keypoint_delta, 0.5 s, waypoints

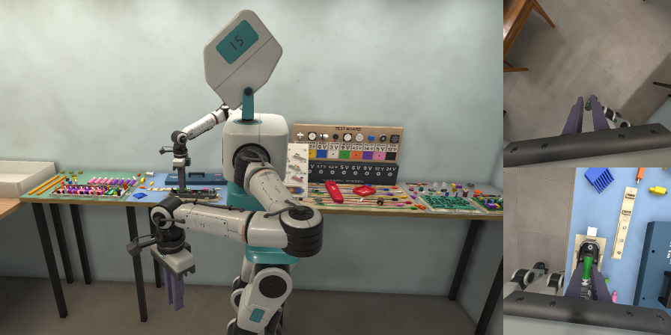R -326 660 1428, 1 100 -1, 3 1 100, 18. L -180 612 634, 0 100 0, -69 0 73, 18. Base. Camera 712, 1 35 94, 100 -2 0

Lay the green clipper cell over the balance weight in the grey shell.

R500520500501499518499499481 L500500500
